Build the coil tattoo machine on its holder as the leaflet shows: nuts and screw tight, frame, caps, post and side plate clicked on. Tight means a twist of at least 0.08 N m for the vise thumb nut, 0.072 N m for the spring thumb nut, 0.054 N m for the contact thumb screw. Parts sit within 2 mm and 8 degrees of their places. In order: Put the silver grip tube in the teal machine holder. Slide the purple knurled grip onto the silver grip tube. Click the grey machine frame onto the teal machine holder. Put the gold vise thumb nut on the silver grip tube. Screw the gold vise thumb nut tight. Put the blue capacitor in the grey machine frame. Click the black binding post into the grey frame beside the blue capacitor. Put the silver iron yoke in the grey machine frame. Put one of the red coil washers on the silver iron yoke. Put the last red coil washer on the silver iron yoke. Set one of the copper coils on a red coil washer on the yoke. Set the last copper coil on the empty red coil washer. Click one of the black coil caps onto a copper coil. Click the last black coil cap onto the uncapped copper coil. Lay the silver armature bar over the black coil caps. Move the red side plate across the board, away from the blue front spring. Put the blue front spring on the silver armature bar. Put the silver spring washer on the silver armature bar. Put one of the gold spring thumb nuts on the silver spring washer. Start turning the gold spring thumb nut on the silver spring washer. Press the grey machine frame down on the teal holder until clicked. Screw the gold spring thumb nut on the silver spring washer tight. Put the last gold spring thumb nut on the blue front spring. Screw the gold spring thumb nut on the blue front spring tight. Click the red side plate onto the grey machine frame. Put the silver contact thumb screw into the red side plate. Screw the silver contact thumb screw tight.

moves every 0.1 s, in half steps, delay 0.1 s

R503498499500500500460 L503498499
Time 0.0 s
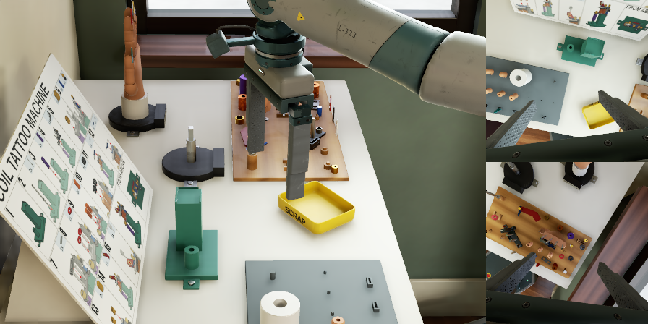C530 R515636646500600500464500593128e579541697 L514651501500600500463500593128e585595455

R503498499500500500460 L515498492
R503498499500500500460 L535498481
R504496500500500500460 L560498466
R505496498500500500465 L581498454e550512422
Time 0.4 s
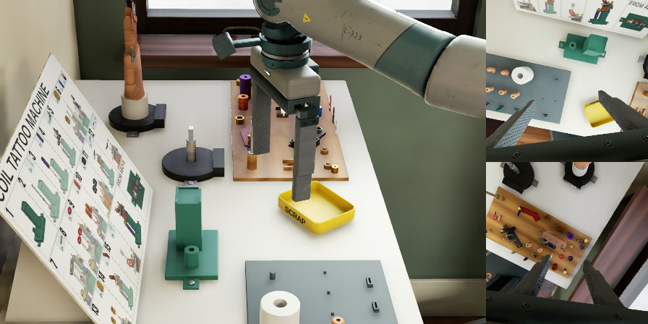C530 R515636646500600500464500593052e578541697 L517651499500600500463500593128e586596453

L597498444e559494406
L608498440e567492403
L610498439e571498410
L612498440e574506418
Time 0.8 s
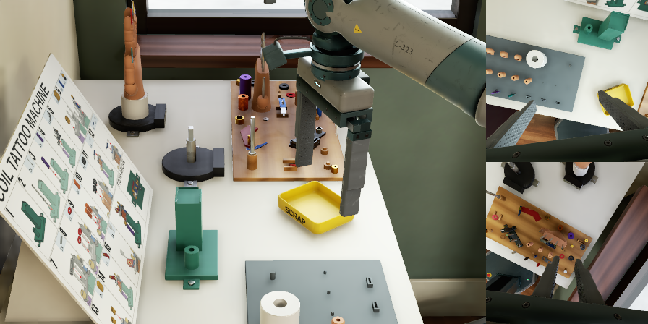C530 R515636646501600500464501593032e578541697 L534651490499600500463500593128e597596437

L612498440e579508420
L612498440e585506423
L608500440
L604500443
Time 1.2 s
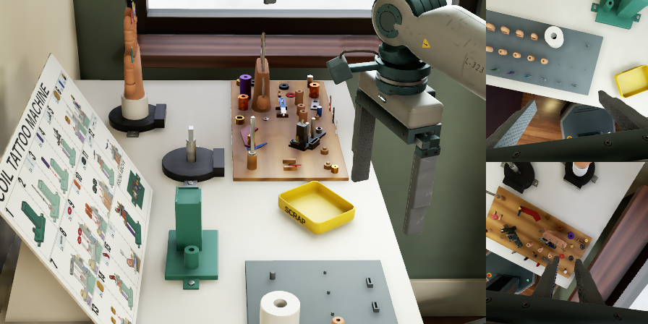C530 R515636646501600500464501593032e578542697 L553651479499600500463500593128e611597422

L589500451
L569498462
L544498477
hold
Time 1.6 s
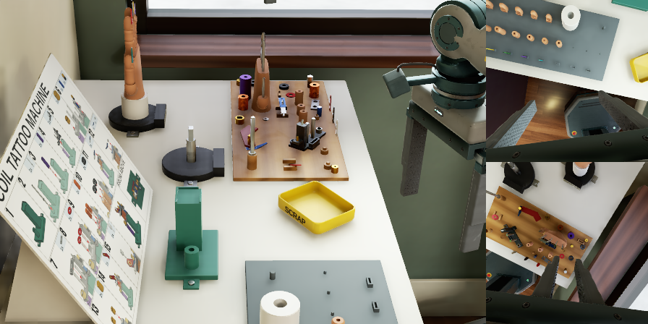C530 R515636646500600500464501593032e578542697 L567651471499600500463500593128e625598412

hold
hold
hold
hold
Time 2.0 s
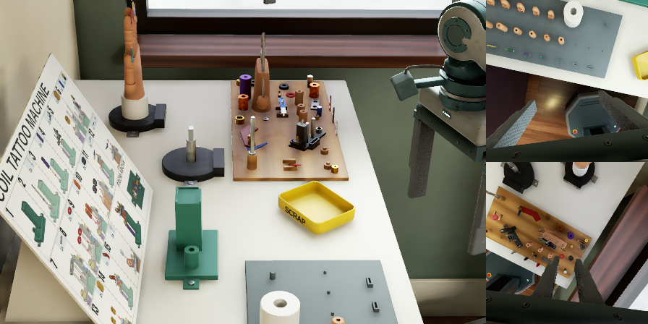C530 R515636646501600500464500593032e578541697 L569651470500600500463500593128e627598410

hold
L504498497
R505494498 L505498498
R507494499
L505498498
hold
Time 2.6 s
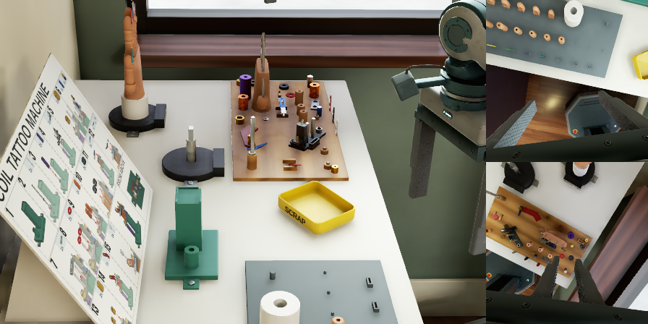C530 R515635646500600500464500593032e579541697 L569651470500600500463500593128e628597410

hold
L503498499
hold
B504505497
B512516489
B522528481
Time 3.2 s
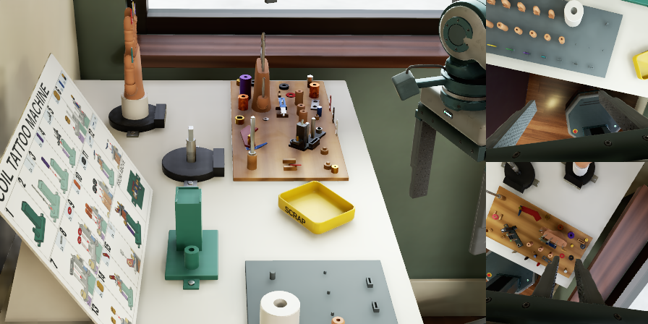C530 R516635646500600499464501593032e579541697 L569650470500600500464500593128e627597409

B530537476
B533542474
B533541473
B529535476
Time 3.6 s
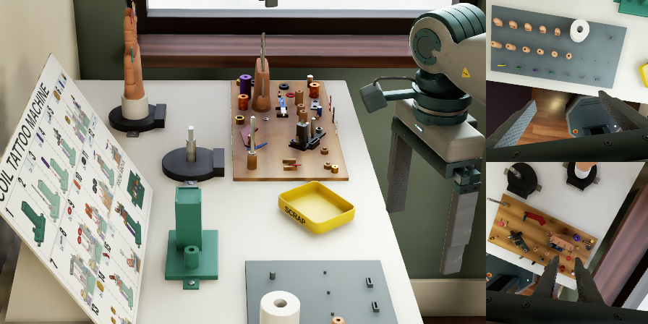C530 R516635638501600500470500595032e582541684 L557651458500600500470500595128e611598395

B521526482
B510514491
hold
hold
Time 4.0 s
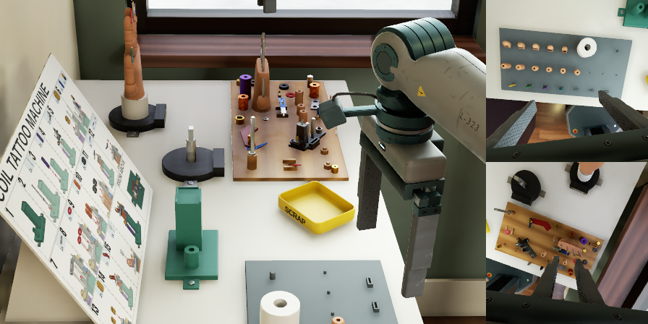C530 R515635631501600500476500597032e585542676 L546651450501600500475500597128e597597384

hold
hold
hold
hold
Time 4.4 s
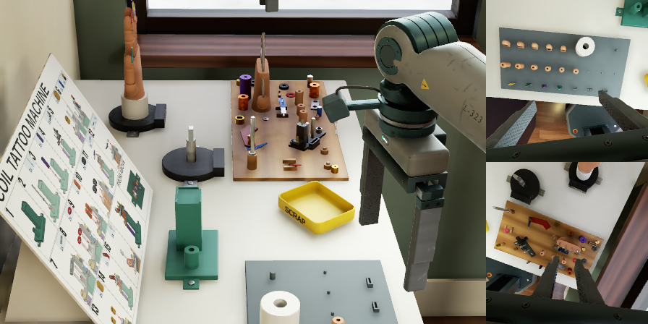C530 R516635633500600499475501597032e585542676 L547650452500600500475500597128e598597385

hold
hold
hold
hold
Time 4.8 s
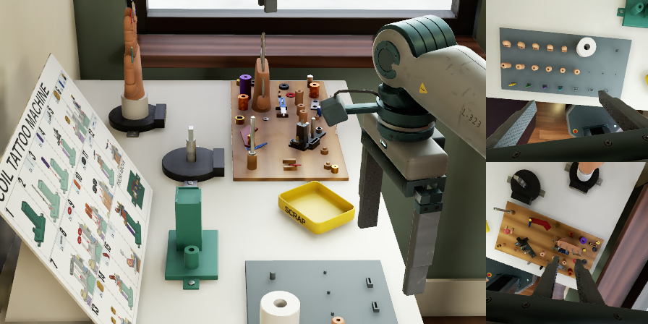C530 R516635632500600500475500597032e585542675 L547650451500600500475500597128e598597384

hold
hold
hold
R504498500
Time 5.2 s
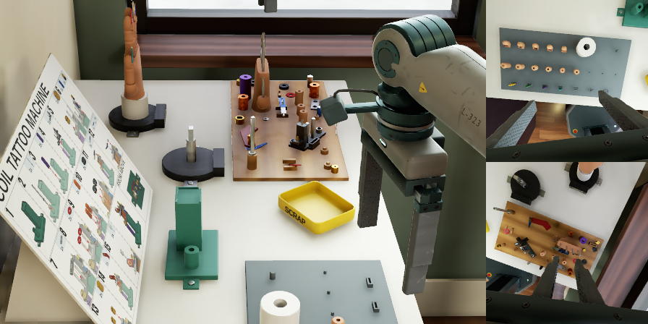C530 R516635632500600500475500597032e585541675 L547651451500600500475500597128e598597385

R507496503
R508496506500498500500
R509496509
R512496512500496500500
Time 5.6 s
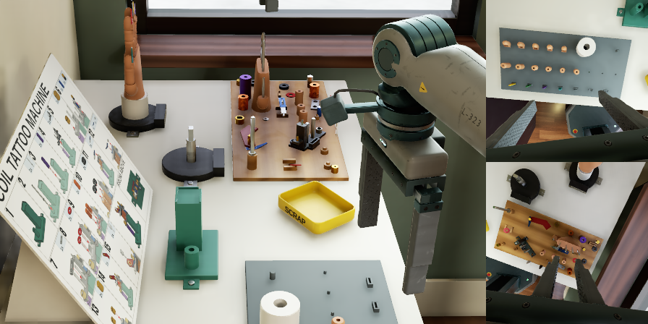C530 R516635633500600499475501597032e585542676 L547650451500600500475500597128e598597385

R515496516500496500500e512504508
R516496518500494500500e515504509
R517496519500494500500e517506510
R520498518500494500500e519512511
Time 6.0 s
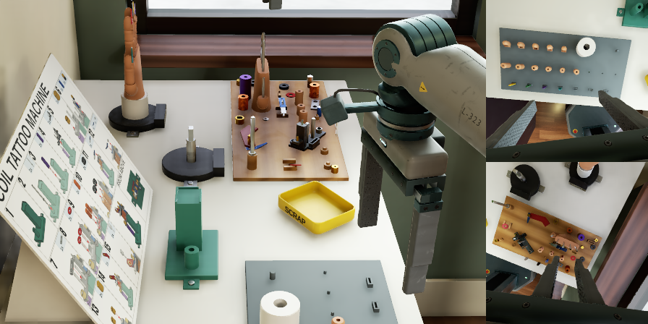C530 R518635636500600499472501596032e588544678 L547650451500600500475500597128e598597385

R521498516498492499500e522518515
R523500517498490499500e522520515
R523502517498488499500e520520514
R524506514498488499500e520524514
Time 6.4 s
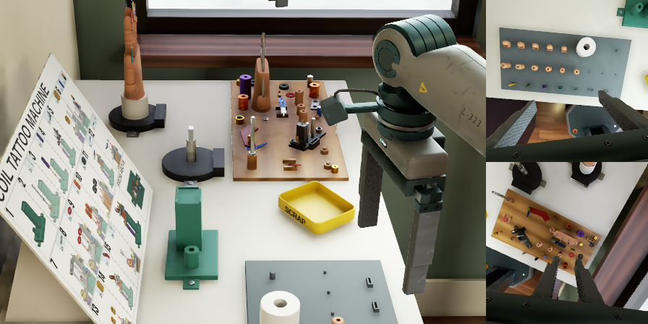C530 R521635640501600498467502594032e593547681 L547650451500600500475500597128e598597385

R524506511496486498500e519532516
R525508507496486498500e519536516
R525510503496484498500e516538514
R523512498496482500500e514544513
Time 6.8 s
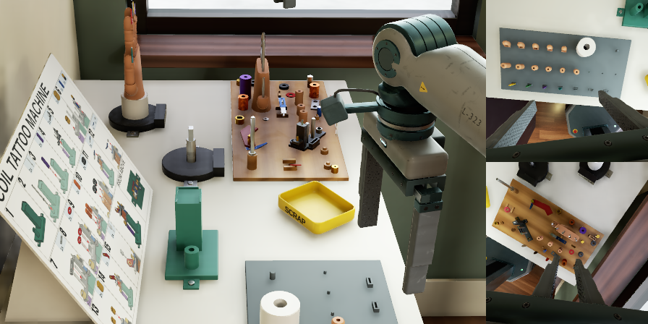C530 R525637642502600496459505591032e597553684 L547650451500600500475500597128e598597385

R521512492494480499500e510550511
R519514489494478499500e507554510
R517514483495476497500e497558505
R515514478496474500500e494560504
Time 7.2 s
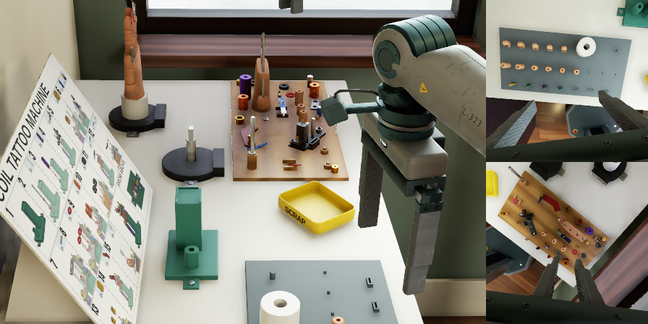C530 R528640640503600492448508585032e600559686 L547651451500600500475500597128e598597385

R512514475496472500500e489566504
R508512468496470500500e487564500
R504510464496468500500e478562496
R503510461497468501500e477560493
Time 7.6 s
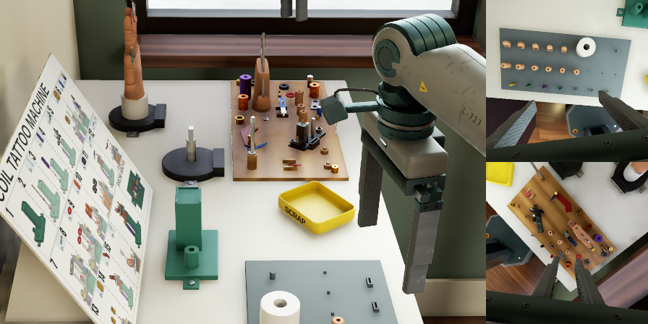C530 R529642636504599490434511574032e600569687 L547650451500600500475500597128e598597385

R497504459496468503500e471554491 Le497500501
R495502458496468503500e468548489
R493498455498464504500e462542487
R491496454498464504500e458538482
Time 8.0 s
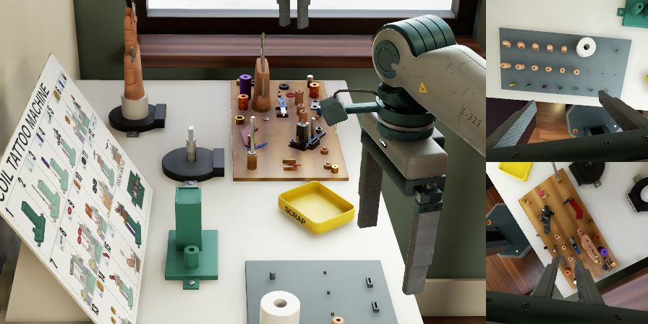C530 R528644629505599488421511560032e596577686 L547651451500600500475500597128e598597385

R490494456500466504500e455534479
R489492457500466504500e457528480
R489488457502468505500e458522480
R490486460503468504500e457516480
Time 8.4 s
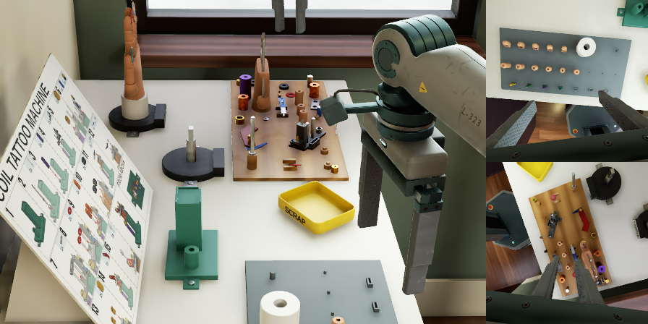C530 R526643621505599490409509541032e589583683 L547651451500600500475500597128e598597384

R489484462505470504500e454512476
R488482465505470504500e457508478
R488482468504472506500e460506477
R489482471505474504500e465502481
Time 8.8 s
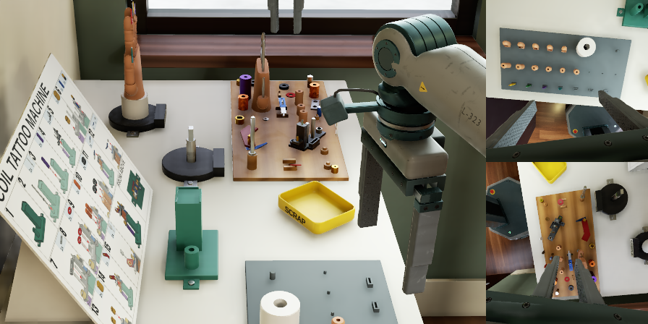C530 R524640615504600493403506523032e581585679 L547650451500600500475500597128e598597384

R490482473505478504500e464502479
R491480476505480504500e465494479
R492482479505482504500e469494481
R492484483505484504500e473494483
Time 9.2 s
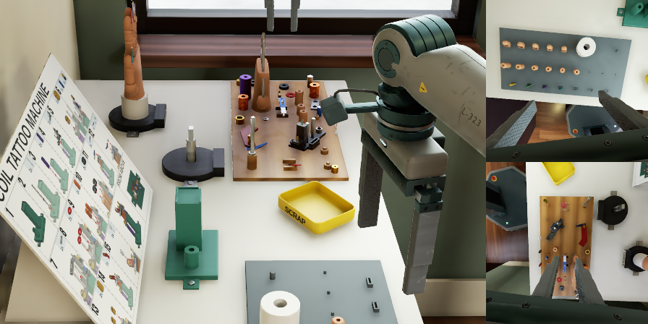C530 R522638610503600496401503510032e576584676 L547651451500600500475500597128e598597385

R493486486505486504500e476498484
R497488488505488504500e480498486
R498488490504490502500e485500491
R499492493502494501500e488500492
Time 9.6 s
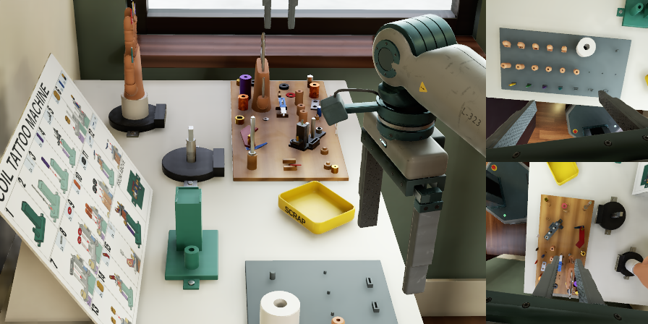C530 R520635608500600499400500501032e572583674 L547650451500600500475500597128e598597384

R500494496e490500493
R502496496500498500500
hold
hold
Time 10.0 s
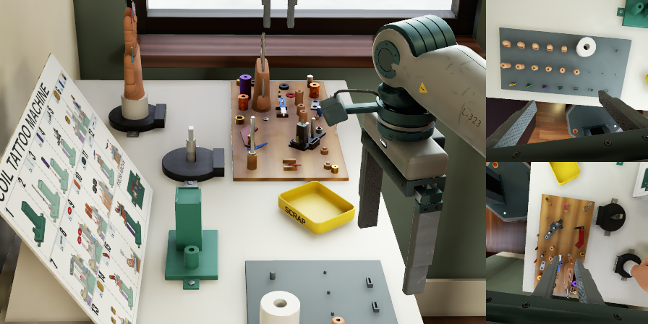C530 R520635607501600500400501499032e571583673 L547651451500600500475500597128e598597384

hold
R497512479
R487528456
R479548428
R472560409501500503490
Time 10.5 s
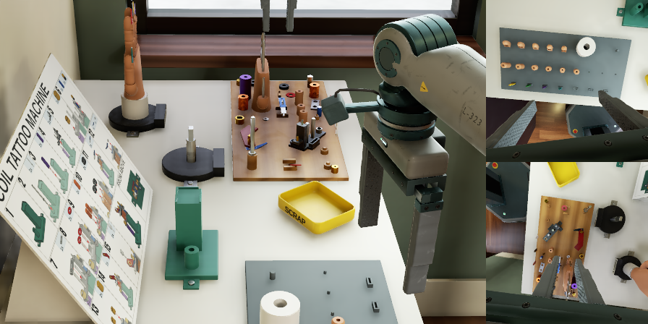C530 R519637604501600500400501498032e569584671 L547650451500600500475500597128e598597384

R471570398
R470572395
R471570398
R473568403
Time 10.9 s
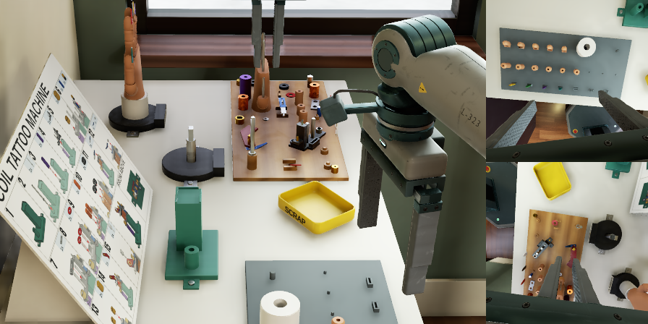C530 R513649587500600500400500498022e556593660 L547651451500600500475500597128e598597385

R476554420
R484540440
R492522465
hold
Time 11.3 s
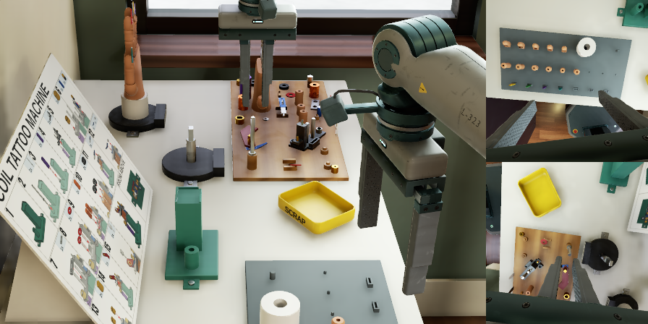C530 R508660572500600501400500498022e548600647 L547651451500600500475500597128e598597384

hold
hold
hold
hold
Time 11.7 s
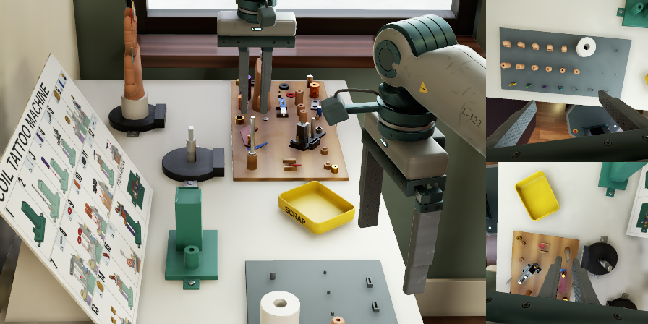C530 R508661571500600500400500498022e547601646 L547650451500600500475500597128e598597384

hold
R500498500
R499498502
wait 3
R502506501
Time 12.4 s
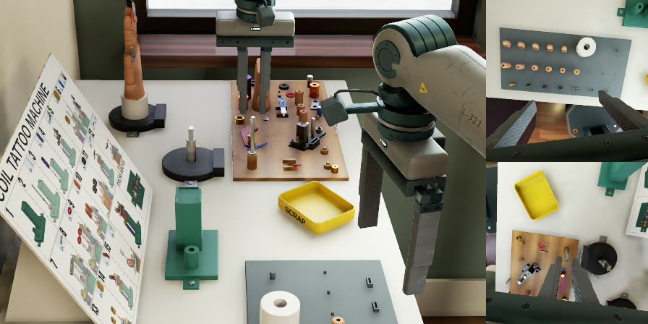C530 R508661571500600500400500498022e547601646 L547651451500600500475500597128e598597384

R502516501e499502497
R504522502
R502524501
R503524499
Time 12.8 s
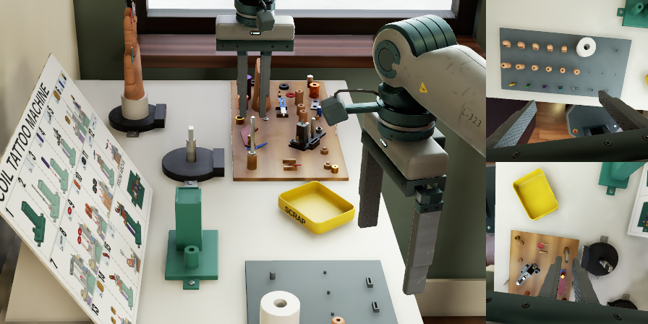C530 R508663571500600500400500498022e547601646 L547650451500600500475500597128e598597384

R503524499
R503524499
R503522499
hold
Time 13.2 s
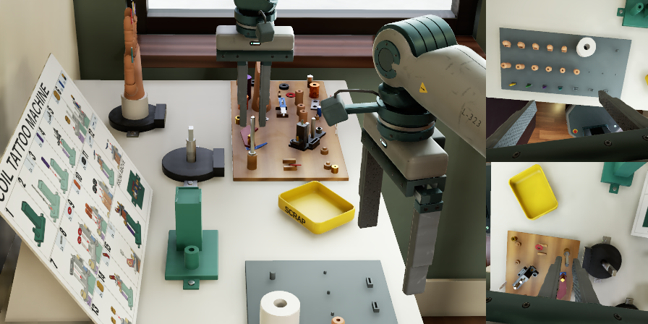C530 R508668571500600500400500498022e548603646 L547651451500600500475500597128e598597384

hold
R502500501
R502500501500500500478
hold
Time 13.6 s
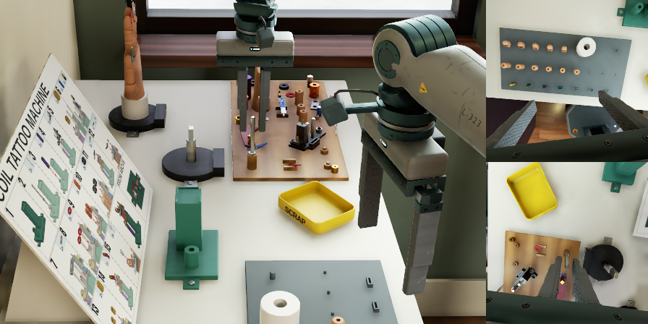C530 R508670571499600500400499498022e548604646 L547651451500600500475500597128e598597384

hold
hold
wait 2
R503480499
R503462499
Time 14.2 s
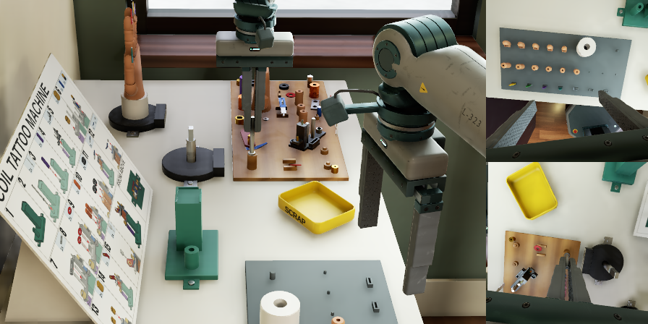C530 R508670571500600500400500498007e548604646 L547651451500600500475500597128e598597384

R503446499
R502444496
R500448487
R498454472
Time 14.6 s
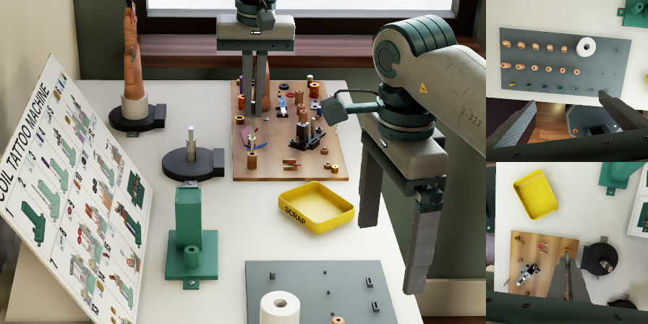C530 R508661571499600500400499498007e547601646 L547650451500600500475500597128e598597384

R493468450
R488480426
R485488400
R482492383
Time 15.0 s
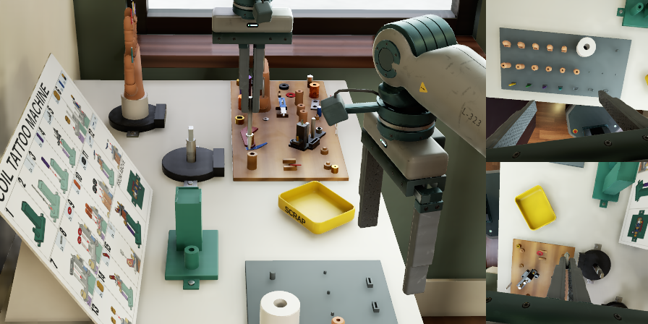C530 R506656561500600500400500499007e542600639 L547650451500600500475500597128e598597384

R481494372
R479494371e451500378
R479494371e458498374
R479492371e464492375
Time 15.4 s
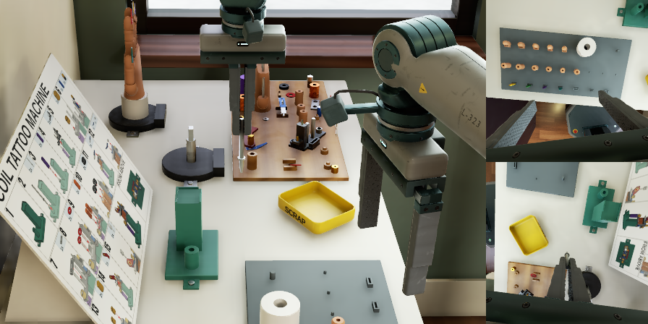C530 R502656539500600501400500499007e533601619 L547651451500600500475500597128e598597384

R481492372
R481494372
R479494371
R475498375
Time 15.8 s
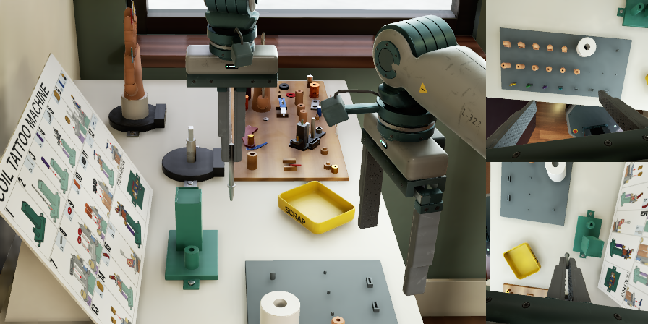C530 R498655515500600501400500498007e527600597 L547651451500600500475500597128e598597384

R455510397
R438524425
R435530460
R443528484
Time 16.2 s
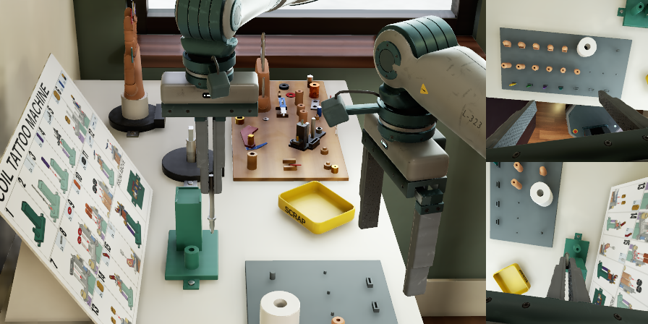C530 R490657497501600501400501498007e527598575 L547651451500600500475500597128e598597384

R464516501
hold
R497500505
hold
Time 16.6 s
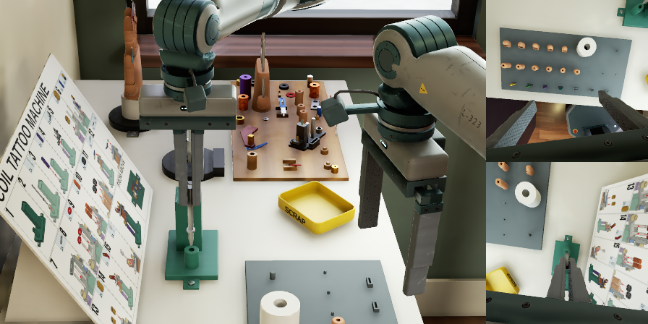C530 R484660496500600500400500498007e527598570 L547651451500600500475500597128e598597384

hold
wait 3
R502498505
hold
hold
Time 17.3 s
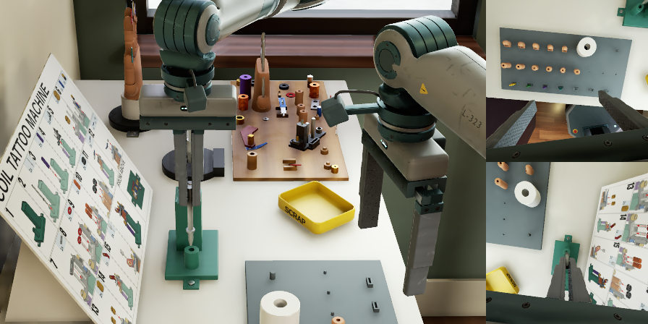C530 R484660496500600500400500498007e527598570 L547651451500600500475500597128e598597384

hold
hold
R501502503
R501506503
R501510503
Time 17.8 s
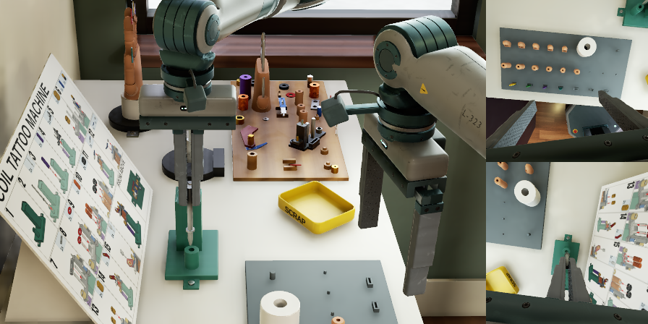C530 R483661497500600500400500498007e527598570 L547651451500600500475500597128e598597384

R503510504
R504508502
R504506502
R502506501
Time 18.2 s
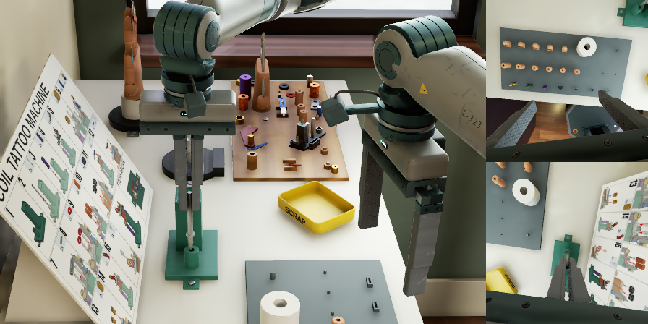C530 R483663497500600500400500498007e528600570 L547651451500600500475500597128e598597384

R501506503
R501506503
R503508504
R503510504
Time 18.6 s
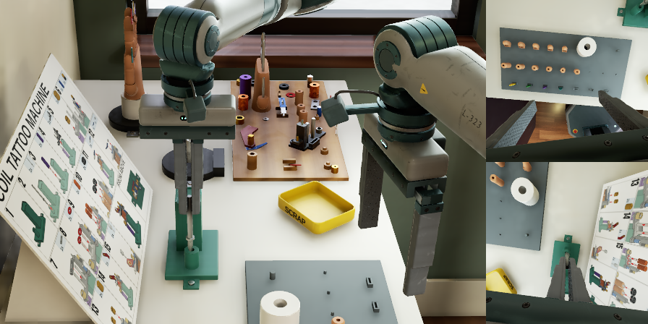C530 R483664497500600500400500499007e528600570 L547651451500600500475500597128e598597384

R503510504
R501510503
R502510501
R502510501
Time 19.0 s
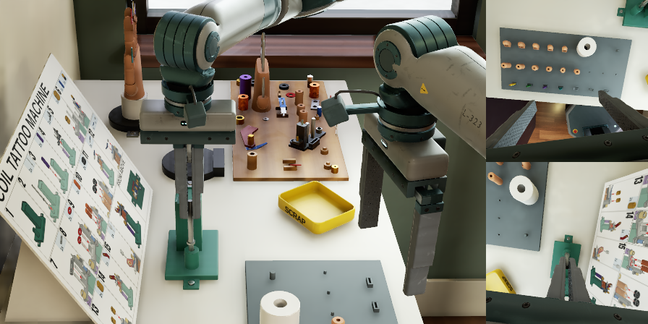C530 R483667497500600500400500498007e528601570 L547651451500600500475500597128e598597384

R502510501
R501510503
R501508503
R501506503
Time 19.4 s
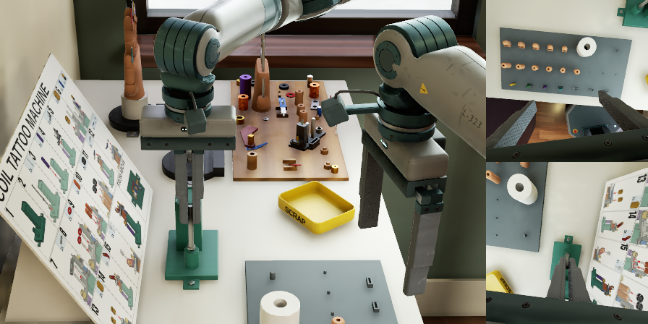C530 R484669497500600500400500498007e528603570 L547651451500600500475500597128e598597384

R501504503
hold
hold
R501502503500500500513
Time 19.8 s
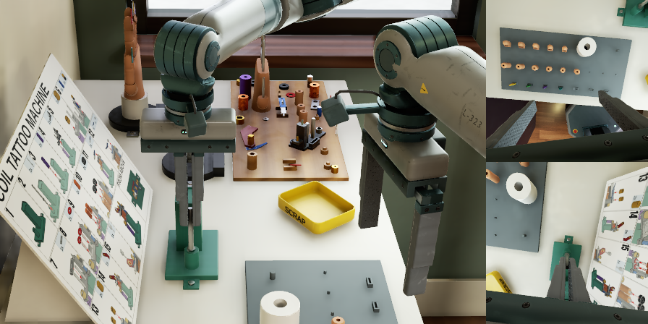C530 R484670497500600500400500498007e529603570 L547651451500600500475500597128e598597384

hold
hold
hold
R504486506
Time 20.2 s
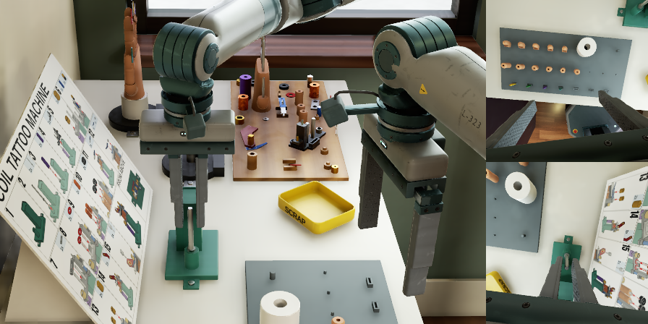C530 R483670497500600500400500498020e529603569 L547651451500600500475500597128e598597384

R502468514
R502458529
R502462547e490480544
R504474562
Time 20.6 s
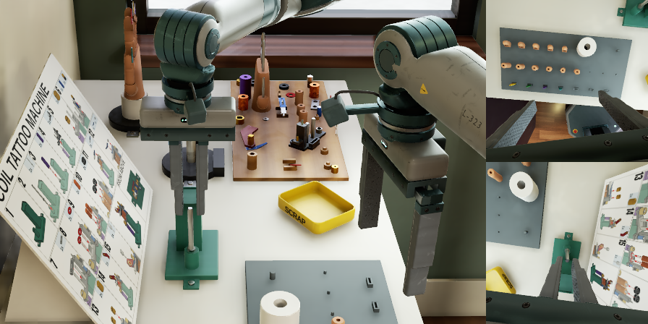C530 R483665500500600500400500498020e528602572 L547651451500600500475500597128e598597384

R505484569500502500500
R508492572500510500500
R511500576500524500500
R516504589499536497500
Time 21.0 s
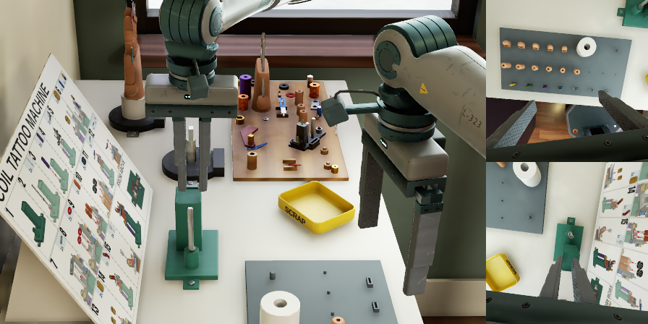C530 R484663512499600500400499502020e527601584 L547651451500600500475500597128e598597384

R519508606499542497500
R521508620501544498500
R523510626500544500500
R523510626500544500500
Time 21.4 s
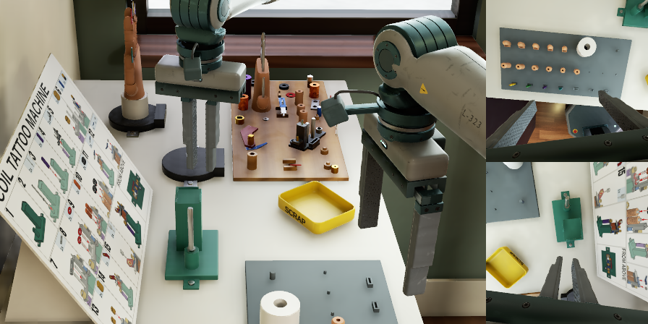C530 R487664530500600500404499527020e529604601 L547651451500600500475500597128e598597384

R523510626501544498500e534508607
R523508626501544498500e537502604
R523508626501544498500e543502602
R523510626501544498500e546500599
